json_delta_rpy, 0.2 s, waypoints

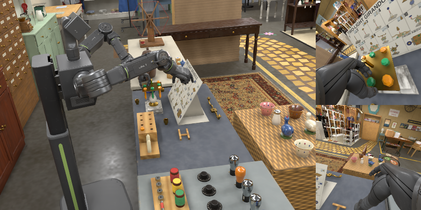R 501 -360 398, 21 44 -87, 90 -44 0, 53, tips 12 -5 104, 12 84 105, 5 37 62, -8 34 55, -18 33 50. L 464 175 175, -1 2 -100, -96 -27 0, 34, tips 12 -16 105, 20 -62 105, 6 -63 105, -9 -34 53, -19 -33 48. Base. Camera -21 -1568 961, 27 84 -46, 94 -34 -7

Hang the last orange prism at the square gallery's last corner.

{"right": {"position": {"x": 0.3, "y": 0.3, "z": -0.4}, "thumb": {"thumb_x": -0.6, "thumb_y": -1.4, "thumb_z": -0.1}, "index": {"index_x": -0.6, "index_y": -0.9, "index_z": 0.0}, "middle": {"middle_x": 0.0, "middle_y": 0.2, "middle_z": -0.8}, "little": {"little_x": -0.3, "little_y": 0.5, "little_z": -0.5}}, "left": {"position": {"x": 0.0, "y": 0.0, "z": 40.0}, "thumb": {"thumb_x": 0.2, "thumb_y": -0.5, "thumb_z": 0.0}, "index": {"index_x": 0.0, "index_y": 0.5, "index_z": 0.0}, "middle": {"middle_x": 0.0, "middle_y": -0.4, "middle_z": 0.9}, "ring": {"ring_x": 0.0, "ring_y": -0.1, "ring_z": 1.0}, "little": {"little_x": 1.0, "little_y": 0.0, "little_z": 1.0}}, "base": {"forward": -0.3, "left": -0.3, "turn_left": 0.0}}
